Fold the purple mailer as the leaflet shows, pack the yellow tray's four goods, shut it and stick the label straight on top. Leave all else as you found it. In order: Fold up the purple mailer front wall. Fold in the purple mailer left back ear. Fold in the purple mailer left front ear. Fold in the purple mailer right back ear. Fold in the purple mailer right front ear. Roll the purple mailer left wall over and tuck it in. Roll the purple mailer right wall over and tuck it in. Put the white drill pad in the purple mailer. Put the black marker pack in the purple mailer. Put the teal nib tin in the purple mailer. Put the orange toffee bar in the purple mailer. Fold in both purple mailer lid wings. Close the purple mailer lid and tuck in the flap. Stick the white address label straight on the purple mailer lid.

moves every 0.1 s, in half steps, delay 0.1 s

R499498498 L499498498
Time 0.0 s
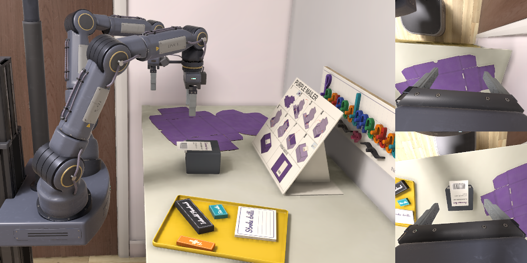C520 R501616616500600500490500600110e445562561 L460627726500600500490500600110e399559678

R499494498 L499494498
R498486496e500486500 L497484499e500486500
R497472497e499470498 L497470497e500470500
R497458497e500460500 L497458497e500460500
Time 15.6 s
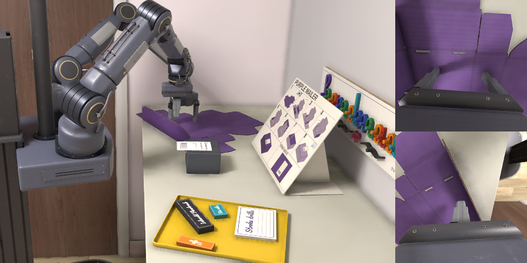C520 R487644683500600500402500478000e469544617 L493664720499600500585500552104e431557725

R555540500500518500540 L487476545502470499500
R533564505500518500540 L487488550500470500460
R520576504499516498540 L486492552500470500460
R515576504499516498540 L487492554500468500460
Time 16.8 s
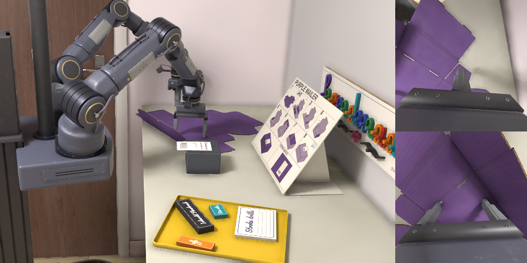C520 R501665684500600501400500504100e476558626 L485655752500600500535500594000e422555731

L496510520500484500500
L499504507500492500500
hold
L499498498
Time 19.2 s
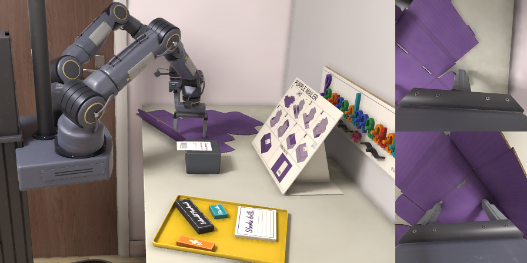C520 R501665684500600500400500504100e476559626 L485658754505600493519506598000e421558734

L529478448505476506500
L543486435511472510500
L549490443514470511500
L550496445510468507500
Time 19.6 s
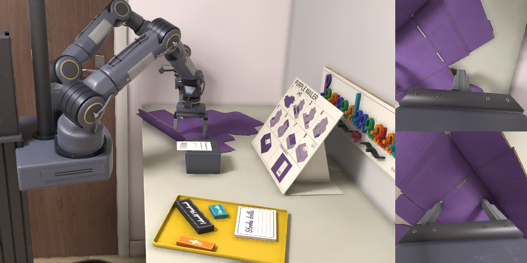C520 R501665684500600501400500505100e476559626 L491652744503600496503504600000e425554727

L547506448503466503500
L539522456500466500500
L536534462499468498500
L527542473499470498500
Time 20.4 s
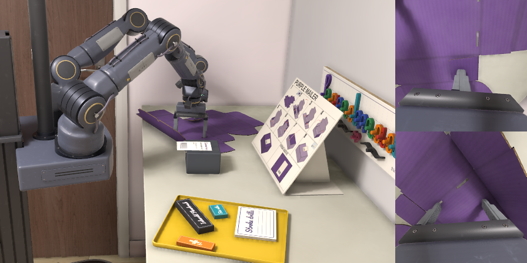C520 R501665684500600501400500505100e476559626 L507661732499600500456500590000e442562717

L501484570502470499500
L498490540500482500500
L499496518
hold
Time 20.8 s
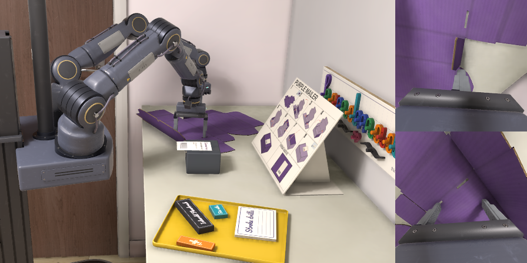C520 R501665684500600500400500505100e476559626 L508658747500600500438500579000e442566721

hold
hold
hold
hold
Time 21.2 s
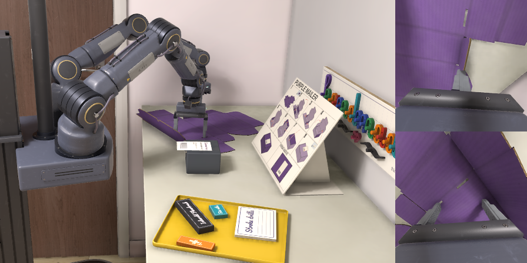C520 R501665684500600501400500505100e476559626 L508658748500600500438500578000e442566721

L500500500
hold
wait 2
R496532495 L490494493501500497500
R496536495 L480484485503500492500
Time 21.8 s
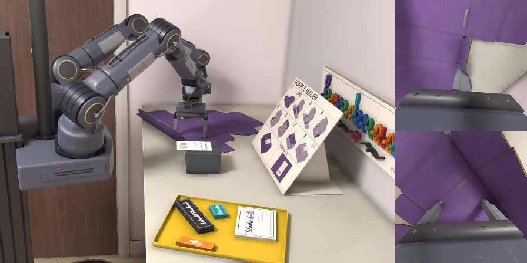C520 R501665684500600501400500505100e476559626 L508658748500600500438500579000e442567721

L471464478505500482500
L458452470505500476500
L441452461506498473500
L425464450506498473500e404416486
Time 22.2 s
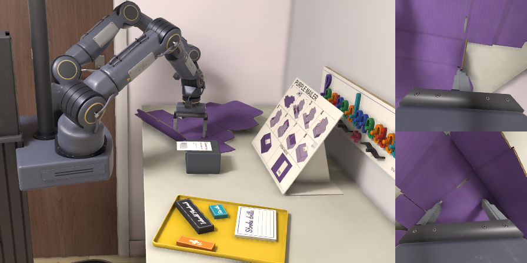C520 R501665684500600501400500503100e476558626 L503651745513599504438505579000e432552720

L418486445507500477500e415430477
L419504446509498481500
L433520458508498488500
L458524475505500496500
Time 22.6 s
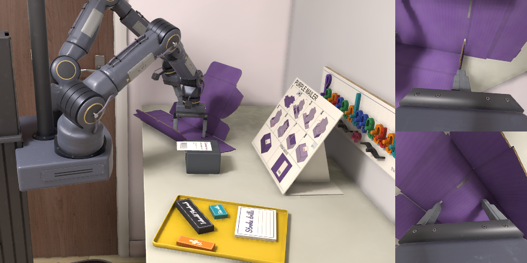C520 R500665684500600501400500502100e477559626 L488645734533594511439512578000e414536715

L509504509497500508500
L554484537489500520500
L581486554485502526500
L574492552487504525500
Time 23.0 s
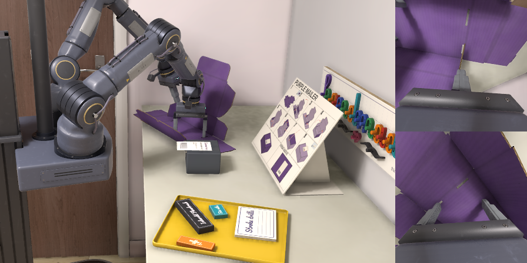C520 R500665684500600501400500502100e477559626 L486645734532594512439511578000e414537715

L517474538493508518500
L454456519499514512500
L414464490501516506500
L406486461501516506500
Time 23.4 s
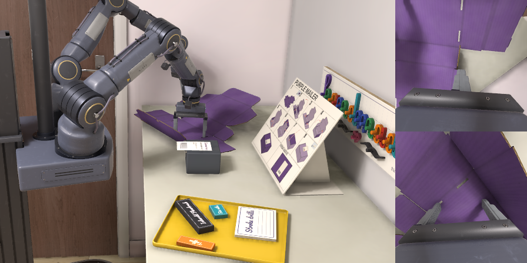C520 R500665684500600501400500502100e476559626 L492640744516599503442507581000e419542720

L406498448501516506500
L407498445501518508500
L406498446500518509500
L405500444500516509500
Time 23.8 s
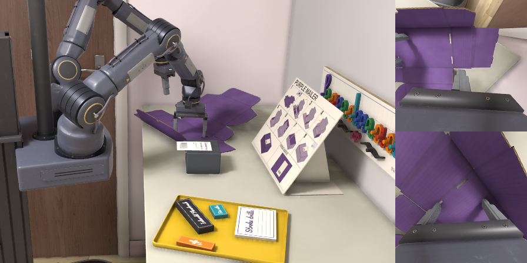C520 R500665684500600501400500502100e477559626 L471638734512599502453504588000e404533715

L403500445500516509500
L406502448499516507500
L415522452499516507500
L427546458500518509500
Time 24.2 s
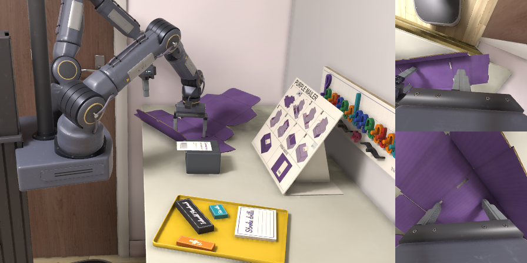C520 R500665684500600501400500502100e477559626 L451638722507600501464501593000e390527709

L460574479500516509500
L492588497500516509500
L529552526
L557504549
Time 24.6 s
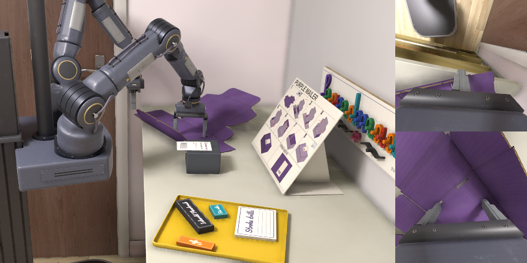C520 R500665684500600501400500502100e477559626 L441652717501600500476500597000e397529713

L572490542e530522524
L575496521
L572500500
L564500487499502498500
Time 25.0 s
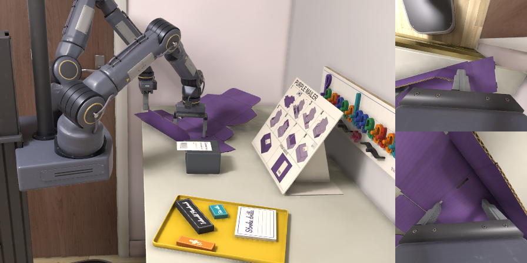C520 R501665684500600501400500503100e477559626 L455652725500600500477500597000e405534718

L556502479496510495500
L550506471492518493500
L538512459490524491500
L525516449490524491500
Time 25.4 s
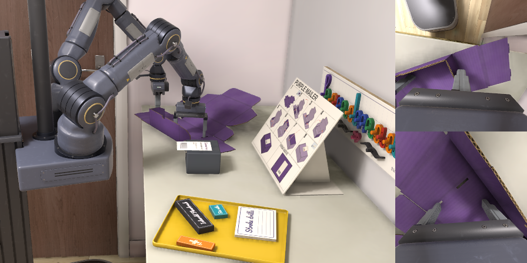C520 R501665684500600501400500503100e477559626 L467653721502600497484503599000e412538719

L513518446489522490500
L502520446489520490500
L493520455492514493500
L493518464497508497540
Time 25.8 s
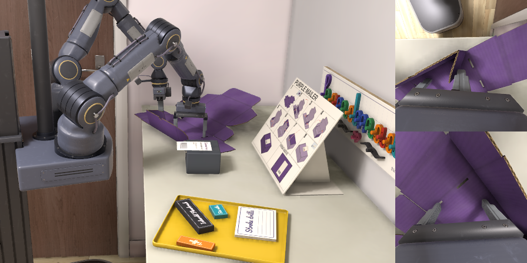C520 R501665684500600501400500503100e477559626 L470657710508599488501512599000e414541721

L519504489503514501540
L548492518511524504540
L556498541514528507540
R499530494498506501460 L545514548514530507540
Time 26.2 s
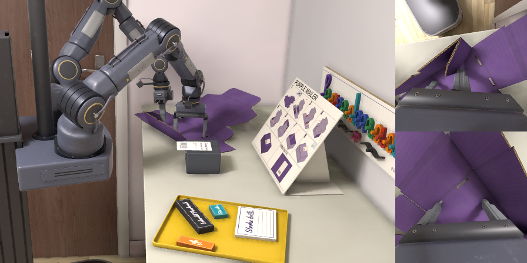C520 R501665684500600501400500503100e477559626 L474658708507599489513510599000e418542721

R507504492497520499460 L526526534513530505540
R520472487497534497460 L509530516513530505540
R538450481498540495500 L499524503510518502540
R548442474498538495500 L496518500504506500529
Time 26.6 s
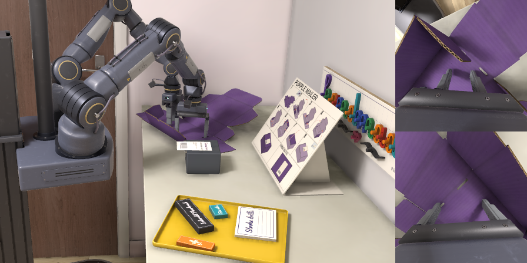C520 R502664683500600499401500512100e475558626 L481662715501600497532502595043e426548721

R559460469498538496460 L497518497
R570478464498538496460 L499520498
R575486462498538496460
R576488464498538496460
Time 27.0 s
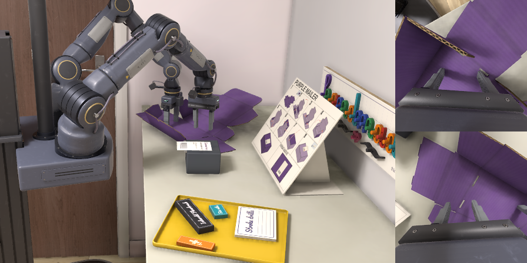C520 R513654678503600497408504540050e476555623 L481665715500600500538500593079e427549721

R576494475498538495471
R578500487496536495500
R575506497497536497500
R567510503498532496500
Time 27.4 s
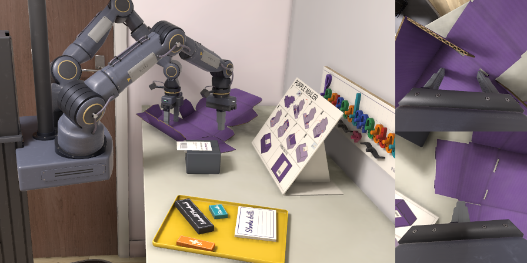C520 R532652671505600494426508567000e481561623 L481665715500600500538500593079e427549721

R545508504498522496500
R519504503
R504500500
hold
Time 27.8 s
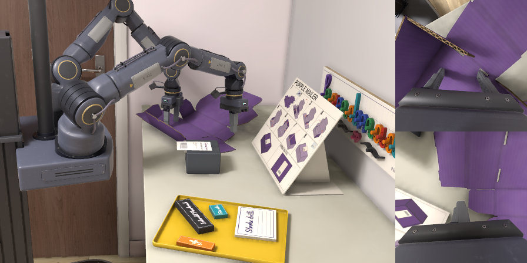C520 R542654672505599491438510578000e484572626 L481665715500600500538500593079e427549721

hold
hold
hold
R500500500
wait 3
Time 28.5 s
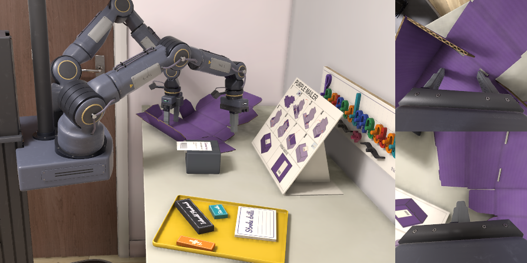C520 R542654672506599491438510578000e484572626 L481665715500600500538500593079e427549721

R501528502
R503552503
R505550502
R502532504
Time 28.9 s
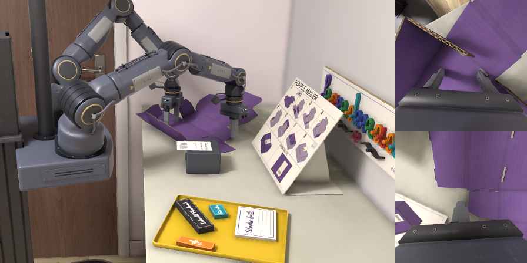C520 R543660673505599491438510578000e485576628 L481665715500600500538500593079e427549721

R494518511
R487502519
R482484513
R476468504
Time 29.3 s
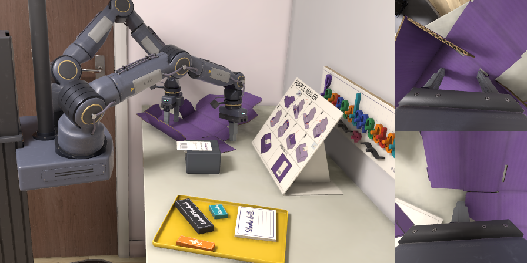C520 R542664675506599491438511578000e485579629 L481665715500600500537500593079e427549721

R464454507
R453446512
R440448522
R432458530502496504500
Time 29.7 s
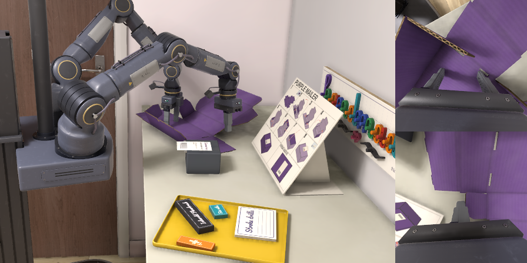C520 R536653676507599491439511578000e482569628 L481665715500600500537500593079e427549721

R435478545510488509500
R449492553516478512500
R460504553511470510500
R467516548504466505500
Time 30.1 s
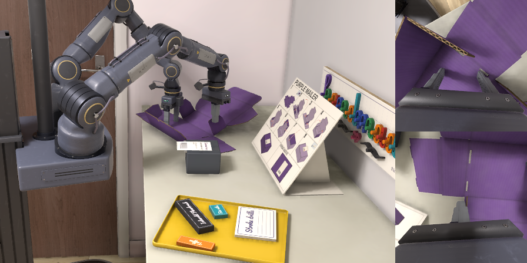C520 R524649686501600499430501571000e478563628 L481665715500600500537500593079e427549721

R471528548501464502500
R479538547500464500500
R489546540500466500500
R494540527502468499500
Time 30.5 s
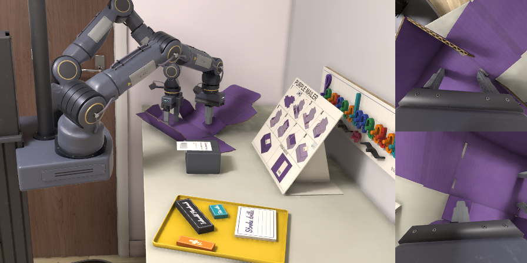C520 R518656696500600500413500550000e477570634 L481665715500600500537500593079e427549721

R471502500502478499500
R445460474
R440430459500496500500
R452424451500496500500
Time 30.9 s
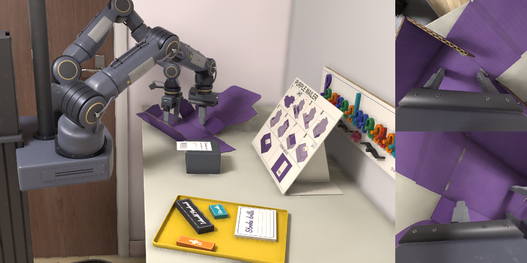C520 R511654695500600501407500538000e475566634 L481665715500600500537500593079e427549721

R465424446500496500500
R471428436
R470452424498496501500
R463478412
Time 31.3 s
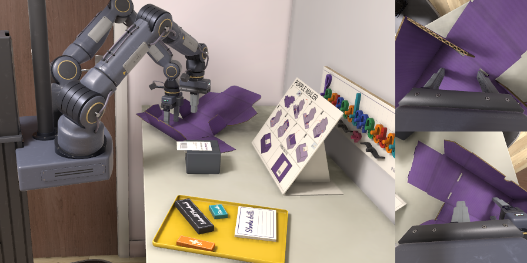C520 R503638682501600501406500535000e470548621 L481665715500600500537500593079e427549721

R458494405499496503500
R455498404501496502500
R454500407500496500500
R455506409498496501500
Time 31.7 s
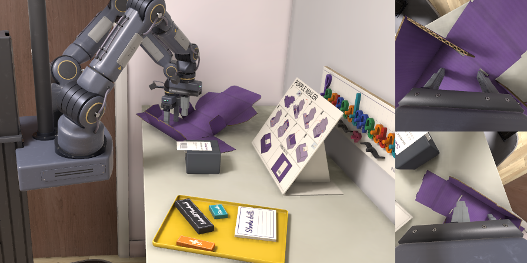C520 R494637662500600501405500532000e465536606 L481665715500600500537500593079e427549721

R461528419498496501500
R471554436498496501500
R484578463498496501500
R503584492500496500500
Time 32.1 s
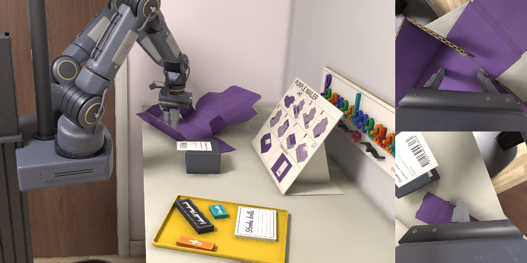C520 R486645647500600500404500529000e462531596 L481665715500600500537500593079e427549721

R538548516
R567504532
R565486548
R548492559
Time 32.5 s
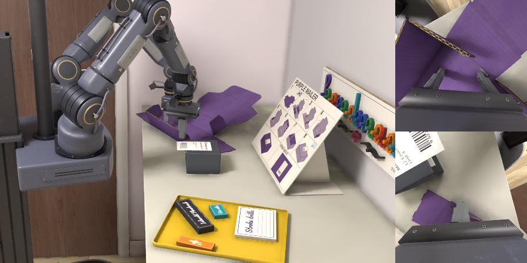C520 R494653650500600500404500528000e469537602 L481665715500600500537500593079e427549721

R529498566
R513500562500498500500
R502502558503484503500
R494502555508470503500
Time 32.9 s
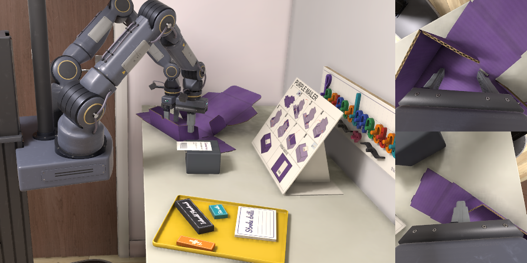C520 R501652664500600500403500526000e473543610 L481665715500600500537500593079e427549721

R482508548510464502500
R465514544510464502500
R451520537510464502500
R445522525510462502500
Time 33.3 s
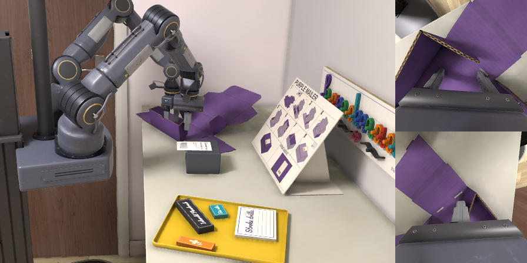C520 R496655675496600506400496500000e475547613 L481665715500600500537500593079e427549721

R450522511509462500500
R468516506506466499500
R508492518500470500500
R546464534494476501500
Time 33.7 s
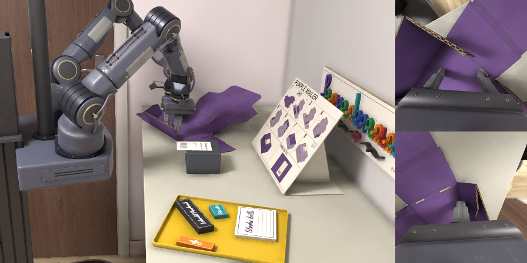C520 R488658678494599510404497473000e476549614 L481665715500600500537500593079e427549721

R551438532492480501500
R543418522492480501540
R543414509493478499540
R549424498493478499540
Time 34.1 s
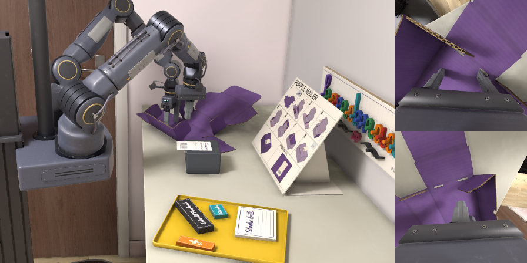C520 R498644684492600503410494458000e478552616 L481665715500600500537500593079e427549721

R564450480491480500540
R569474469491482500540
R548492474496490500540
R522498486497496499540
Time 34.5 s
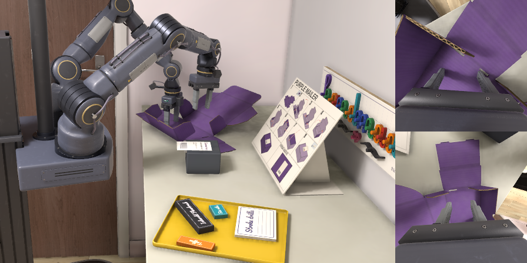C520 R512635680492600496417491445052e480554616 L481665715500600500537500593079e427549721

R505500496499498498540
R501500497500500500536
R499500498500500500500
hold
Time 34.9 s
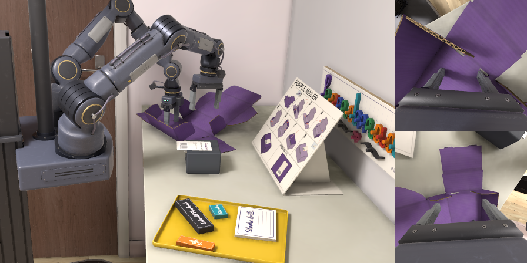C520 R513635679492600496417491445109e481555615 L481665715500600500537500593079e427549721

hold
hold
R525522517
R550546534
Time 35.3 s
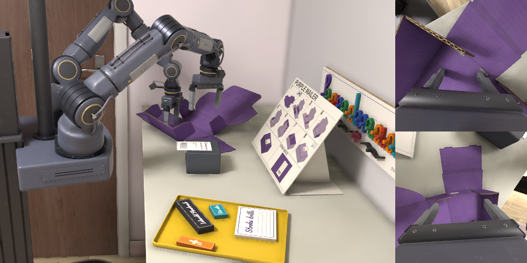C520 R514635679493600496417492444110e481555615 L481665715500600500537500593079e427549721

R562560540
R553554535
R516538512
R478514486500498500500
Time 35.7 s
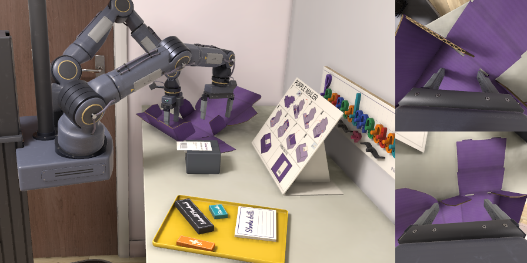C520 R525647687492600495417491445110e485573627 L481665715500600500537500593079e427549721

R464494472
R464486474500500500500
R463486477
R463490477
